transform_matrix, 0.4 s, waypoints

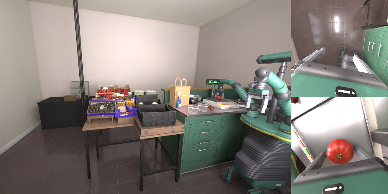R 133 -694 153, -3 7 -100, 6 -100 -7, 110. L 525 309 278, 0 0 -100, 0 -100 0, 110. Base. Camera 1349 1146 520, -3 -98 -20, -100 2 2
right matrix: 0.998 0.061 -0.025 0.133 0.062 -0.996 0.066 -0.694 -0.021 -0.068 -0.997 0.153; gripper: 0.110
left matrix: 1.000 0.000 0.000 0.525 0.000 -1.000 0.001 0.309 0.000 -0.001 -1.000 0.278; gripper: 0.110
base: 0.000 0.000 0.000

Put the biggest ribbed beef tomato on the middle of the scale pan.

right matrix: 0.998 0.060 -0.025 0.133 0.062 -0.996 0.067 -0.691 -0.021 -0.069 -0.997 0.200
